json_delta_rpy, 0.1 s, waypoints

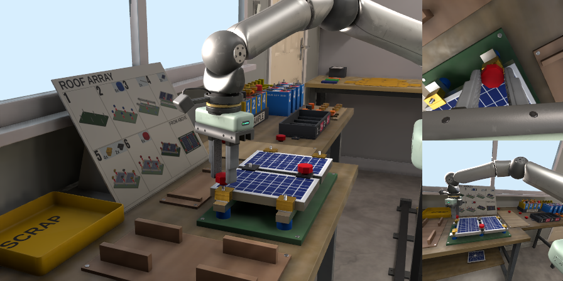R 556 -434 918, 0 0 -100, -43 -90 0, 30. Base. Camera 1302 -129 1197, -88 -39 -26, -40 92 -1

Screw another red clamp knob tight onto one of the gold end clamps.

{"arm": {"position": {"x": 0.1, "y": 0.1, "z": -8.4}, "rotation": {"roll": 0.0, "pitch": 0.0, "yaw": -7.0}, "grip": 0.00}, "base": {"forward": 0.1, "left": 0.0, "turn_left": 0.0}}
